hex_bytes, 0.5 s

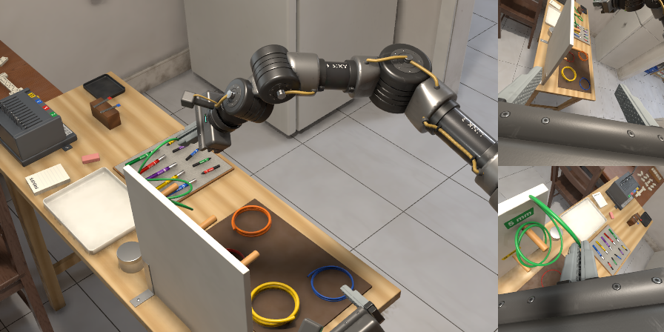R -171 953 1149, -66 68 32, -10 -50 86, 3. L 61 858 620, -31 45 84, 79 -37 49, 110. Camera 2189, -3 67 74, 100 4 0

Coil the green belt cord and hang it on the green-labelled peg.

64D4F8965A408D4790FFF800800800800800800000
